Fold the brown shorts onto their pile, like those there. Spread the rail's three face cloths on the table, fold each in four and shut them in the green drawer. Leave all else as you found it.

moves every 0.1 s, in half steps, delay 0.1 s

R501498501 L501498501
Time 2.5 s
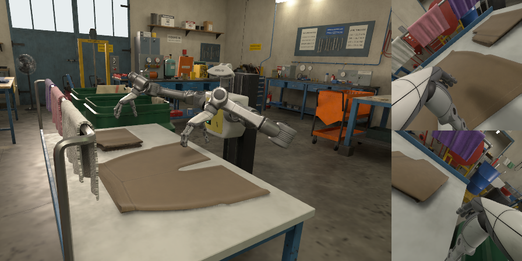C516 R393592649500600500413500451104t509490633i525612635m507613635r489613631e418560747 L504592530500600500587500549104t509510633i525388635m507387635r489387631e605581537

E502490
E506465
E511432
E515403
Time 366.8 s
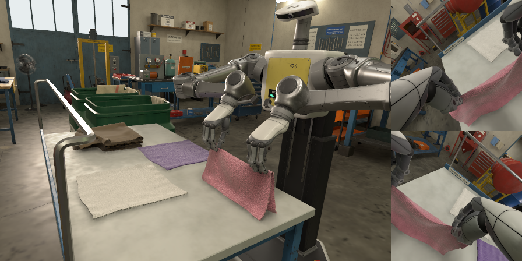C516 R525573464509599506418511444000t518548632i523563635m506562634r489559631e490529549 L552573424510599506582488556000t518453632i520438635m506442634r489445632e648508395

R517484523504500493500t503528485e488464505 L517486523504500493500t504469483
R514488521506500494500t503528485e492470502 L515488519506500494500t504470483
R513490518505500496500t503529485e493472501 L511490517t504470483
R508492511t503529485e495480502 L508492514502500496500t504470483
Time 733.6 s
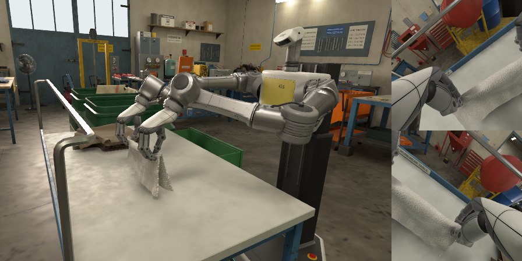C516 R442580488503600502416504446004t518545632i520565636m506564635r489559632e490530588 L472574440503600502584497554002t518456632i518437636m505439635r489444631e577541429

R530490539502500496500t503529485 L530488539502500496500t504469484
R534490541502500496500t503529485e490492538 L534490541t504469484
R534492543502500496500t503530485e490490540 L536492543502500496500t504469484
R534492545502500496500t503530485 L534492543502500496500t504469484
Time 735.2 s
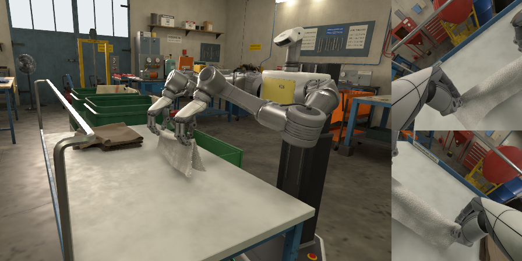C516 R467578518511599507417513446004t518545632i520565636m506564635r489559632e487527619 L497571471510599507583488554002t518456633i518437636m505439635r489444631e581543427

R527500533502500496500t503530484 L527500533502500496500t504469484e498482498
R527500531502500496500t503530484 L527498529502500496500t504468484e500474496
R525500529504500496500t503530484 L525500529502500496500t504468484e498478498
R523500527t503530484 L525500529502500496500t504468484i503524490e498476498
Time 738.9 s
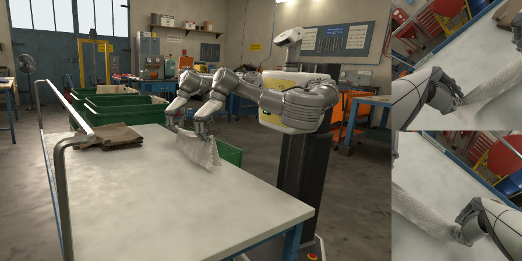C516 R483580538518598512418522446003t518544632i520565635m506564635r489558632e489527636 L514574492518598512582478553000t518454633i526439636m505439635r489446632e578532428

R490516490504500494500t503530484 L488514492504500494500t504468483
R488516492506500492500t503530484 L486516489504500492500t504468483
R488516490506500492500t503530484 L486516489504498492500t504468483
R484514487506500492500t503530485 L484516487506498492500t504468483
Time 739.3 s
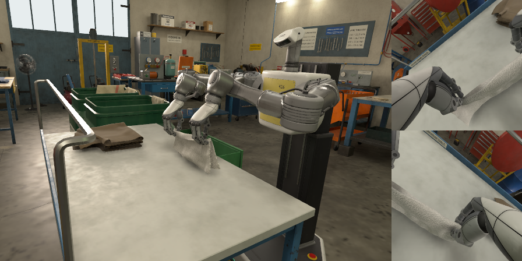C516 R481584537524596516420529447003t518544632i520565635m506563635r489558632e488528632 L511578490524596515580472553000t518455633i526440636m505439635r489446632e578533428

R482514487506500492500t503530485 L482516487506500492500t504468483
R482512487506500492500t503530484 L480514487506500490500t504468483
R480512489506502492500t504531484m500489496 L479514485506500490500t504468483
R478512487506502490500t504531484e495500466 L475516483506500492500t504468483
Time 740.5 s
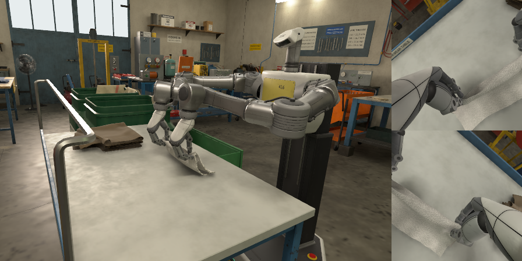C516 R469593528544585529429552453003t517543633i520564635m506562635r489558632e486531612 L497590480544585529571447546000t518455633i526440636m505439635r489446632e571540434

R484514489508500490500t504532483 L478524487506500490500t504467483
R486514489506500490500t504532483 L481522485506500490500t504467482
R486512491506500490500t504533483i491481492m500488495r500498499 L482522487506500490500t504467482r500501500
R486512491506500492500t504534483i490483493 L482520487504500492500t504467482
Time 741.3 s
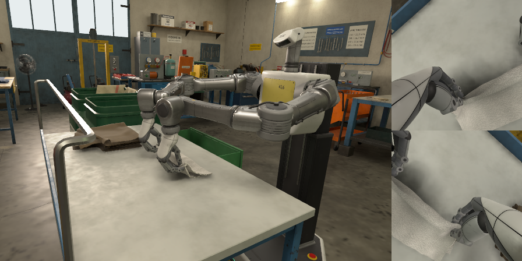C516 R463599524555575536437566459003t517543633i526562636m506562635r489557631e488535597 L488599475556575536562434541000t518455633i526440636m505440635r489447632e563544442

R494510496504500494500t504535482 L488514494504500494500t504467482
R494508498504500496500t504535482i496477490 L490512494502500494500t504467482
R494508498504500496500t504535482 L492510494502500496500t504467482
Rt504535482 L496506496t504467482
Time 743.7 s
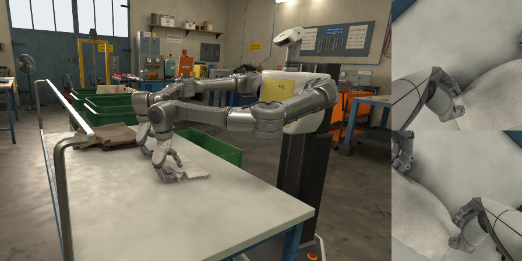C516 R461601523558572538439569461031t515526634i525574636m507574636r489575631e489536593 L485602473558572538560431540030t515472634i524427635m507427635r489426632e560543445

R488500494492500510500 L492498494494500512500
R486500491492500512500 L490496494494500512500
R484498491491502514500 L488496494491500514500
R484498489491502514500 L488496494489500514500
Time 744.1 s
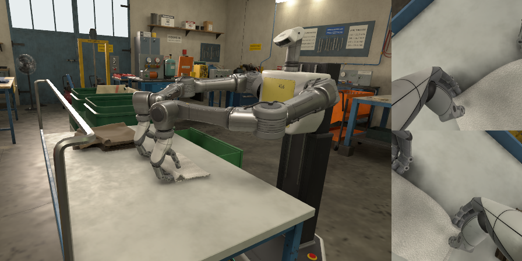C516 R458602521552579533434562457030t515527634i525574636m507574636r489575631e489536595 L483602471552579534566438543030t515472635i524427635m507427635r489425632e562543443

R482496489489500514500 L488496492489500514500
R478496487489500516500e500500500 L486494489491500516500
R478492487489500516500e500494502 L486492489491500516500
R480490487489500516500 L486490491491500516500
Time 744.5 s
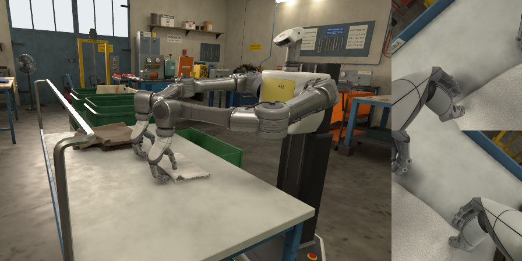C516 R453602518544586528428552454030t515527634i525574636m507574636r489575631e488536597 L479602469543586528572449547030t515472635i524427635m507427635r489425632e563543441

R484486489491500514500 L488486494491500514500
R488484494494500510500 L492482496494500510500
R492476496494500508500 L494474496494500508500
R496466496496500508500 L494466496496500506500
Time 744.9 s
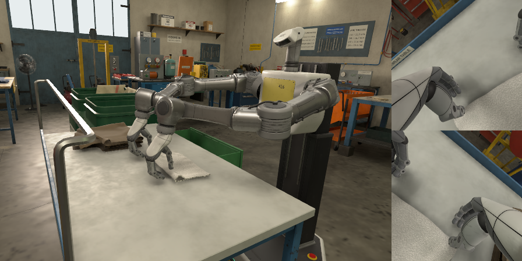C516 R449599515536590523424543451030t515527634i525574636m507574636r489574631e488534599 L476599467536591523576458550030t515472635i524427635m507427635r489425632e564542440

R496460498496500506500 L496460498496500506500
R498456500496500504500 L498458500
R498456500 L500458500498500502500
R500458500500500502500 L500458500500500502500
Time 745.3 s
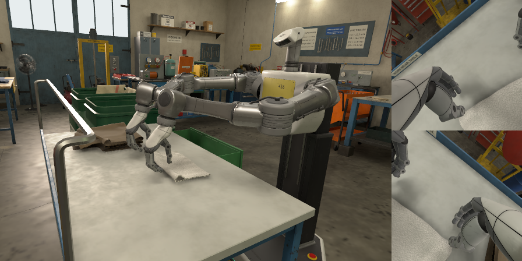C516 R448591515533592520422538450030t515527634i525574636m507574636r489574631e488530600 L475591466533592520577462551030t515472635i524427635m507427635r489425632e564538439

R502470500500500502500 L500468500
hold
hold
hold
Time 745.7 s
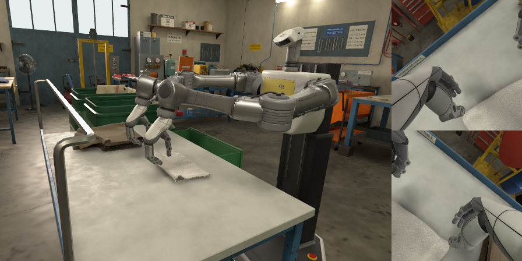C516 R448586514532593520422537450030t515527634i525574636m507574636r489574631e488528600 L475586466532593521577462551030t515472635i524427635m507427635r489425632e564536439

R502498502
hold
hold
R502496500 L504498500
hold
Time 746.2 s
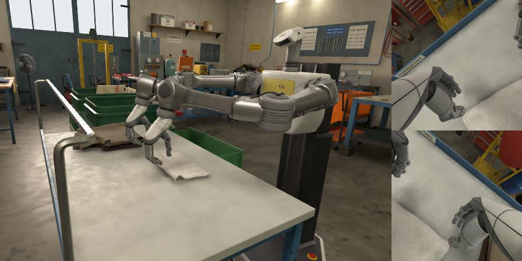C516 R448586514532593520422538450030t515527634i525574636m507574636r489574631e488528600 L475586466532593521577462551030t515472635i524427635m507427635r489425632e564536439

R504498500
hold
hold
R502496502 L502496500
R502488502e502490490 L502488500e496486504
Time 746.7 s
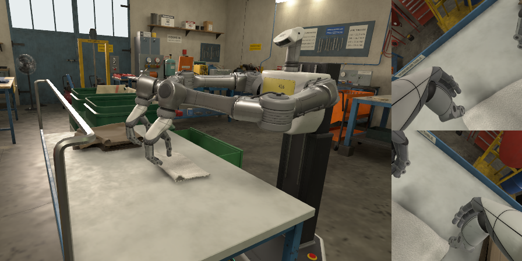C516 R448586514532593520422538450030t515527634i525574636m507574636r489574631e488528600 L475586466532593521577462551030t515472635i524427635m507427635r489425632e564536439

R502472500e502474490 L502472500e496470504
R502456500e502460490 L502456502e496456506
R504446502e502454492 L504446502e494454506
R502438502e502450492 L502438502e494450506
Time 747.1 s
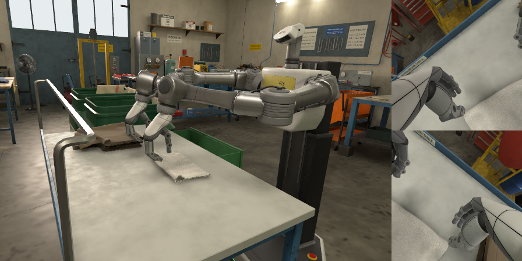C516 R448580514532593520422538450030t515527634i525574636m507574636r489574631e488520600 L475580466532593521577462551030t515472635i524427635m507427635r489425632e564527439

R502448502e502458490 L502448502e494458506
R502462502e502468490 L502462502e494466506
R502470502e500474492 L502470502e496472506
R502462502e502466492 L502462502e496464506
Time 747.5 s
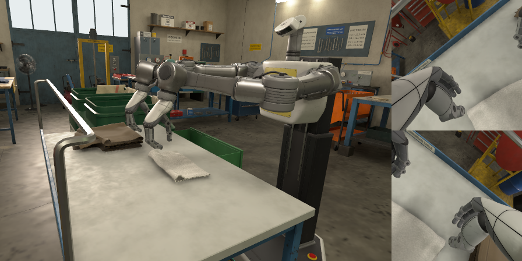C516 R448570514532593520422538450030t515527634i525574636m507574636r489574631e488512600 L475570466532593521577462551030t515472635i524427635m507427635r489425632e564519439

R502456502e502460490 L502456502e496460506
R504462502e502462490 L504462500e496462506
R504478500e502478490 L504478500e498478504
hold
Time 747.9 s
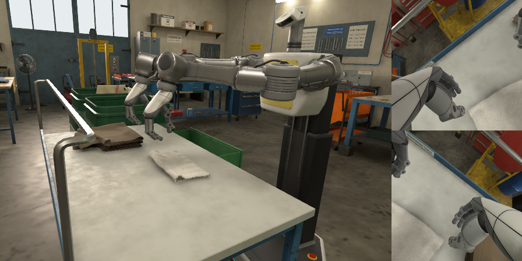C516 R448563514532593520422538450030t515527634i525574636m507574636r489574631e488504600 L475563466532593521577462551030t515472635i524427635m507427635r489425632e565511439

hold
hold
hold
hold
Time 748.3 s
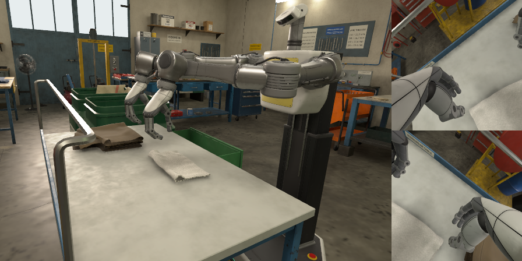C516 R448563514532593520422538450030t515527634i525574636m507574636r489574631e488504600 L475563466532592521577462551030t515472635i524427635m507427635r489425632e565511439

B495500497
R502498502 B482500491
B468499485
B460499482
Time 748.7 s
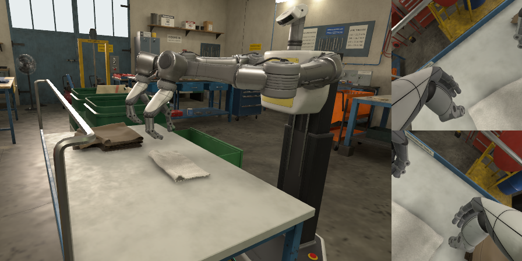C516 R450564518533592520422538451030t515527634i525574636m507574636r489575631e494504607 L476564470533592520578461549030t515472635i524427635m507426635r489425632e568511443

L510488508498500502500 B464499483
B476500488
hold
hold
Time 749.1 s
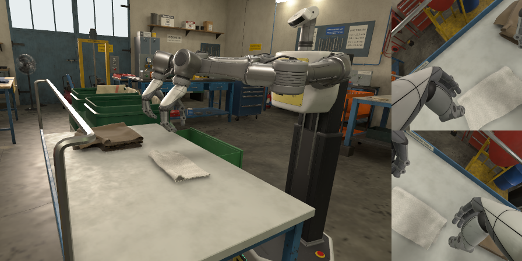C516 R462561533532593518419537454030t515527634i525574636m507574636r489574631e505504615 L487561483532593518581463546030t515472635i524427635m507427635r489425632e572511450

hold
hold
L514486508
hold
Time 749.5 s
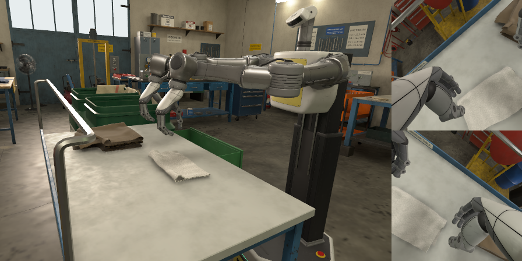C516 R460563531533593518419538454030t515527634i525574636m507574636r489575631e505504615 L484563482533593518580462546030t515472635i524427635m507427635r489425632e573511449

hold
hold
hold
hold
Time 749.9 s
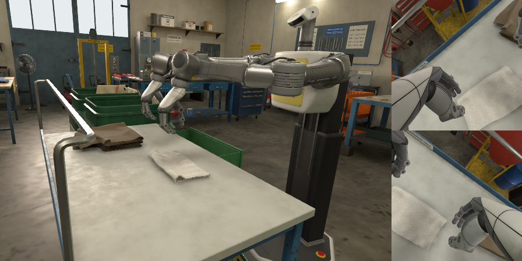C516 R460563532533593518419538454030t515527634i525574636m507574636r489575631e505504615 L485563482533593518580462546030t515472635i524427635m507427635r489425632e572511450

R510496496498492502500t500499500i500501500m500501500r500501500 L516494488r500501500
R514496488494482502500 L528494474498498502500
R518498484494478502500t499496500i500505500m500504500r500504500 L537496459
R518500482494476502500t500499500i500501500m500501500r500501500 L541498453500498502500
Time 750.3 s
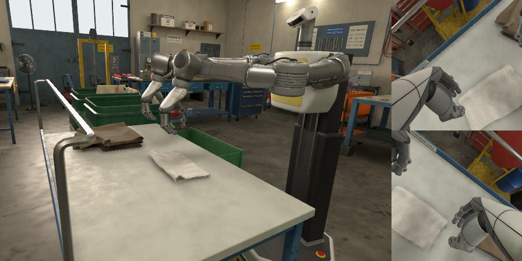C516 R462562530531593519423536447032t515527634i525575636m507575636r489575631e505505615 L488562478532593518580464547030t515472635i524427635m507427635r489426631e577511445

R518502480492476502500t499496500i500503500m500503500r500503500 L547498447
R520502480492474500500t500499500i499500500m500500499r500501500 L551496445498498502500
R522502480492472500500t499496500i500504500m500504500r500504500 L555494441
R522504480492472502500t500500499i500501500m500501500r500501500 L557494437498498502500
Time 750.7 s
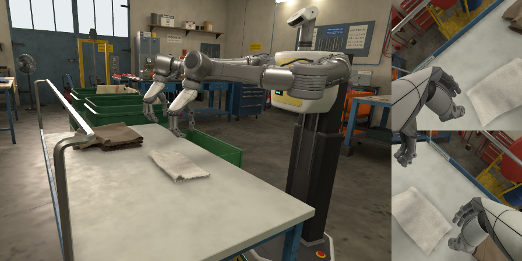C516 R465563525526595519434532432037t514524634i525577636m507577635r489578631e505507615 L497562467530594517580465549030t515472635i524427635m507427635r489426631e589511436

R522506478492472502500t499497500i500504500m500504500r500503500 L561496435e563490461
R524508478492470502500t500499500i500501500m500501500r500501500 L565498435500498502500e565490463
R524510478490470502500t499496500i500504500m500504500r500504500 L567498435500498502500e569488465
R524512478490470502500t500499500i500501500m500501500r500501500 L567498435498498502500
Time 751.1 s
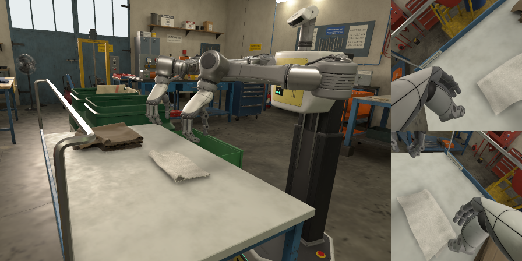C516 R469565520520596519450527418043t514521634i525581636m507581635r489581632e505509614 L510562453528594517580467550030t515472635i524427635m507427635r489426631e605509427

R522514478490468502500t499496500i500504500m500504500r500504500 L567498437498496502500
R522514478490468502500t500499500i500501500m500501500r500501500 L565498437
R524518480490468502500t499496500i500504500m500504500r500504500 L565500441498498502500
R522520482490468502500t500499500i500501500m500501500r500501500 L563500445498498502500
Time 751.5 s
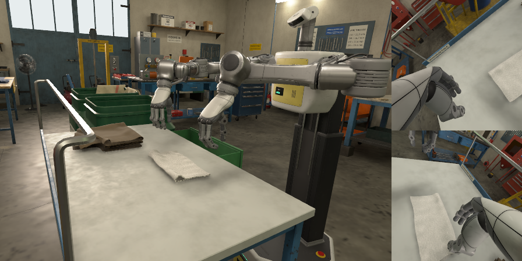C516 R473568515515597517467521408049t513518634i525584636m507584635r489584631e506513613 L522562441526595517580469551030t515472635i524427635m507427635r489426631e617507422

R520522482490468502500t499496500i500504500m500504500r500504500 L561502451498498502500
R520524482490468502500t500499500i500501500m500501500r500501500e506518480 L557502453
R520526484490468502500t499496500i500504500m500504500r500504500 L553502457498498502500
R520526486490468502500t499493500i500506500m500506500r500506500 L551502463498496502500
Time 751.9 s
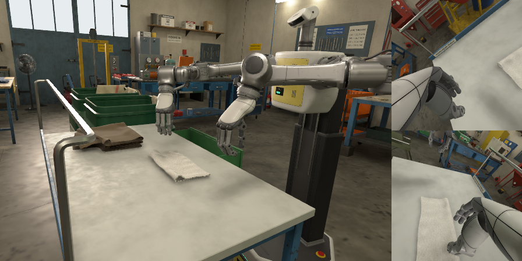C516 R477574510509599513493514401055t513516634i525587636m507587635r489587631e507518610 L536563428524596516580471553030t515472635i524427635m507427635r489426631e635503419

R520528486490468502500t498490500i500509500m500509500r500509500 L547504469
R518528488492470502500t498489500i500511500m500511500r500511500 L543504471498498502500
R514530490492470502500 L538502475
R514530490492470502500 L534502479500498502500
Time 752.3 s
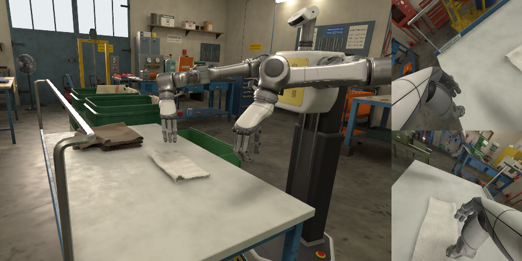C516 R481580506505600508515507401076t511505634i525598636m507597635r489598632e508523606 L545564421522596515579473555030t515472635i524427635m507427635r489426631e645499419

R514530492492472502500 L530502483
R514530492492474502500 L524502490498498502500
R510530494492476502500 L514498494
R510530496492476502500
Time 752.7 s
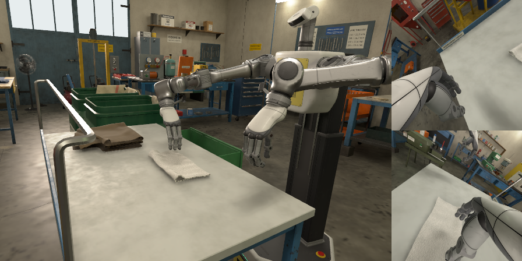C516 R483587504502600503535502406081t511502634i525600636m507600635r489600632e510528602 L550565417521597515579475556030t515472635i524427635m507427635r489426631e650497419

R508530496494476502500
R508528498494478502500
R508526498496486502500
R506526500498494502500
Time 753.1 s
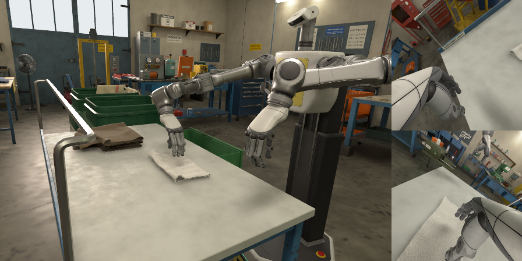C516 R484593502501600499550498413081t511502634i525600636m507600635r489600632e513532598 L550565417521597515579475556030t515472635i524427635m507427635r489426631e650497419

R504524500
R504522500
R504520502500500500500
R504520502
